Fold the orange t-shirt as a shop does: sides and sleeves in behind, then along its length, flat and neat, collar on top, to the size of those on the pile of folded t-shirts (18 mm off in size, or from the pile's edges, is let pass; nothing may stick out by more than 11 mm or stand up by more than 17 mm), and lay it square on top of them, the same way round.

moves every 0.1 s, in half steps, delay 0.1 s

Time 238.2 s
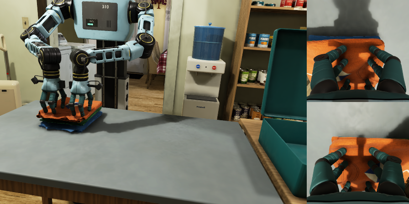C517 R398586483500600500515500599050t518467631i519533631m481533631r481467631e354519545 L429586479500600500485500401049t519533631i519467631m481467631r481533631e490517524

Lt500501500
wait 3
R498500502i500500499
Rt501501500 L498500502t500500501i500499501
R494500505 L496500502
R494500505i500501500 L494500503
R492500503 L492500503
R490500503 L492500505i500499500
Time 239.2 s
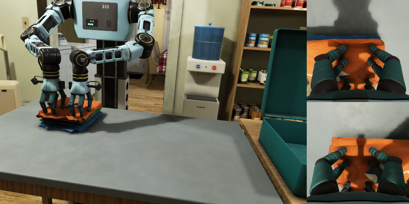C517 R397586484500600500515500599049t519467631i519533631m481533631r481467631e353519545 L428586479500600500485500401050t519533632i519467632m481467631r481533631e489517524

R490500503 L492500505
R490500503t499500500 L492500505
L492500503t500500499
R494500503
Rt500499500i500500501 Lm500499501
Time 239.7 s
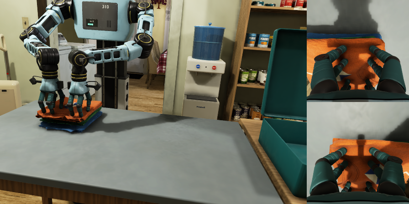C517 R396586484500600500515500599050t518468631i519533631m481533631r481467631e352519546 L427586479500600500485500401050t519533632i519467631m481467631r481533631e488517524

hold
L498500502
hold
hold
Li500499499
hold
Lm500500499
Lr500500501
Ri500500499
Li500500501
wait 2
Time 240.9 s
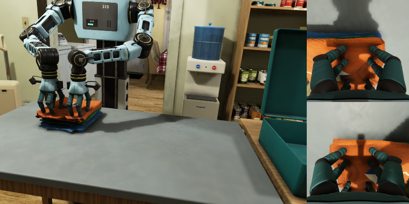C517 R396586484500600500515500599050t518467631i519533631m481533631r481467631e352519546 L427586479500600500485500401050t519533631i519466631m481467631r481533632e488517524

Li500501500
hold
Lr500500499
R498498502t501499501 L498500502
R496498504i500499501 L496498502r500501499
R494498505 L494498503m500499501
R492500503 L492498503
R492500503
R492500503t500500499 L494500505
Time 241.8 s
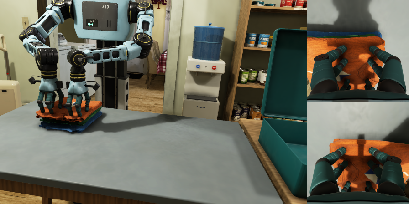C517 R395586484500600500515500599050t519466632i519533631m481533631r481467631e351519546 L426586479500600500485500401050t519533631i519467631m481467631r481533631e487517523

L494500505
Rt500501499
Ri500501500 L498500502i500499500
hold
Rt499500500 Lr500500501
Ri500500499 Lm500500499
hold
Lr500499500
hold
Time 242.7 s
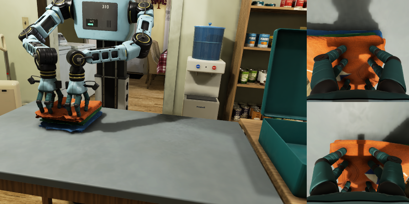C517 R394586484500600500515500599050t518467631i519533631m481533631r481467631e350519546 L425586479500600500485500401050t519533631i519467631m481467631r481533631e486517523

hold
Ri500501500 Lm500501500
Rt500500501
Ri500500501 Lm500501501
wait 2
Rt501500500
Lr500501500
R498502502 L500502502
R498504502t500500499 L500504502i500500501
R498508502i500500499 L500506502
R500508502 L500508502
R500510502 L498510502
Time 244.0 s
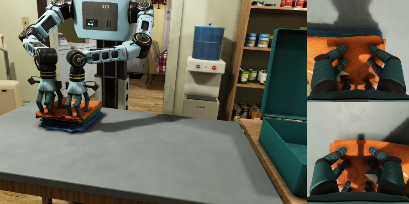C517 R394587484500600500515500599050t519467631i519533631m481533631r481467631e351519546 L425587479500600500485500401050t519533631i519467632m481467631r481533631e486517524

R498510502 L498510502
R498510502 L498510502i500499500
hold
Ri500501501
Rt500500501 Li500499500m500499500
Lt500500501
hold
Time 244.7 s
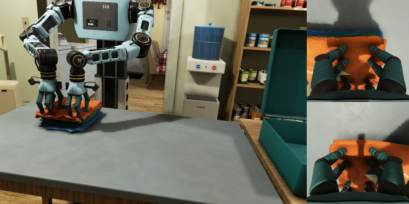C517 R394587484500600500515500599050t519467631i519533631m481533631r481467631e351519546 L425587480500600500484500401050t519533631i519468631m481467631r481533631e485517524

Li500498500
hold
Rt499500500m500501501
hold
L500508502
hold
R500508504 L502508504500498500500t500500499
R502508504500498500500 L505508506
R505508506 L507508507500496500500i500498500
R507508505500496500500m500501500 L509508509
R509508507500496500500t501500500i500501501 L511508509498496498500r500499500
R511508507500496500500 L511508511498496498500m500498501r500499500
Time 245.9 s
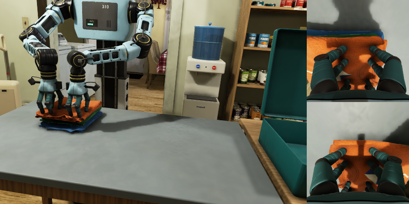C517 R394587484500600500514500599050t518467631i519533631m481532631r481467631e351519546 L426587480499600500486500401049t519533631i519468631m481469631r481534631e487518524

R511508507500496500500 L511508509m500497501
R511508507t500501500 L511508509500496500500i500496501m500496501
Rm500503500 L511508507
R509508505500498500500i500503500 Lt500499501i500495501m500494501
Rt499501500 Lr500498500
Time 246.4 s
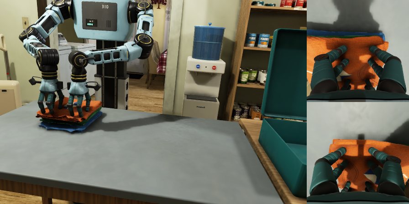C517 R395587485500600500513500599049t519466631i519532631m481532631r481466631e351520546 L426587481499600500488500401049t519533631i519468631m481470631r481534631e489518524

Lm500494501
Ri500504500m500504501 Li500495501m500493501
Rt499502500
Li500495501m500493501
Rm500504501r500501500 Li500495501m500493501
Lm500493501
Ri500504501m500504501 Lt500500499m500493501
Li500495500m500492501
hold
Rm500505501r500501501
Rt500500501
hold
Rr500501500
hold
L505506506t501501501
R502504504 L502502504m500492500
R500500504t500500499m500504500 L500498504
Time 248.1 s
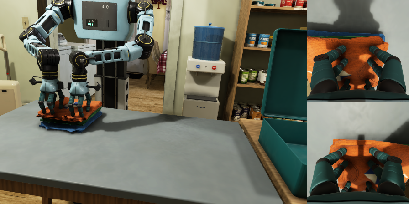C517 R396587485500600499512501599050t518467632i519533631m481533631r481467631e351520546 L427587481499600500489500401051t519533631i519466631m481467631r481533631e489518524

R500496504 L498496502
R498494502 L498494502i500497501
Ri500502500 Li500499501m500496500
Rt501500500m500502500r500500499 Lt499500500m500498501
Rm500501500 Lt499496499i500504499m500504500r500494499
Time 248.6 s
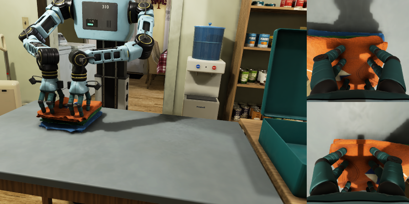C517 R395586485500600500512500599051t518467631i519535632m481535631r481468631e351519546 L427586481500600500489500401053t519533632i519464632m481462631r481532631e489518524

Rt500499500i500501500r500499500 Lt499491498i500513497m500513498r500487497
Ri500499500m500499500 Lt500486497i500520496m500521496r500480496
Lt500490498i500514497m500515497r500487497
Lt500494500i500507499m500508499r500494500
Ri500499500m500499500 Li500501501
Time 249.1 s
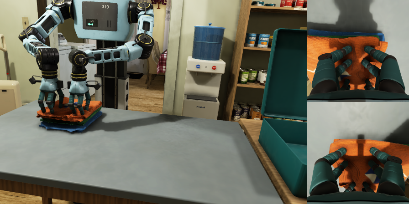C517 R395586485500600500512500599051t519467631i519534631m481535631r481467631e351519546 L427586481500600500488500401023t519520629i519481629m481479629r481516628e489518524

L500500502i500499501m500499501
Ri500499500m500499500 Li500499501m500499501r500501501
Rm500499500 Lt500500501i500499501m500499501r500501501
Li500498501m500499501r500502501
Rm500499500 Lm500499501
Lr500501501
Rm500498500
Ri500499500
hold
Ri500498499 L500500500m500499500
L498500500500502500500
R498500500500502500500m500499499 L498500498
R498500498500504500500 L498500496500504500500
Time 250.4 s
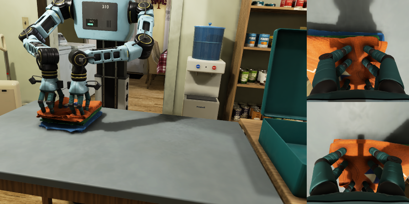C517 R395586485500600500512500599050t519467631i519533631m481533631r481467631e351519546 L426586481500600500488500401025t518520631i519479630m481477631r481518631e489518524

Ri500501500 L497500494500504500500
R496500498500504500500 L495498492500504500500
R496498498500504500500 L495498494500504500500
Rt500500501m500501501 L496498496
L498500498
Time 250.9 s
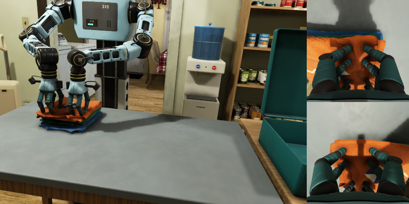C517 R395586484500600500514500599050t519467631i519533631m481532630r481467631e351519546 L426586479500600501485501401025t518520631i519478630m481476631r481518631e487517524

hold
hold
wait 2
R500496502t500492500i500508501m500508500r500492500 L500494502t500501500i500499500m500499500r500502500
R500490502t500477499i500520501m500520500r500480500 L500490502t500511502i500490502m500491502r500511502
R500482502t500475498i500519500m500522499 L500482500t500525502i500477502m500478502r500526502e503488492
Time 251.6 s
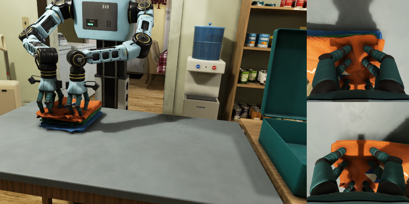C517 R395586484500600500515500599058t519463632i519537631m481536631r481464631e351519546 L425586479500600500485500401027t518520631i519477630m481475631r481519631e486517523

R500474502t500484498m500516499 L500476502t500531500i500471500m500473500r500532500
R500468502t500497499m500506499 L502466502r500526499
R500460504t500503501 L503460506r500515498
R499454508m500499500 L507454507
R499450512t500502501 L511450511
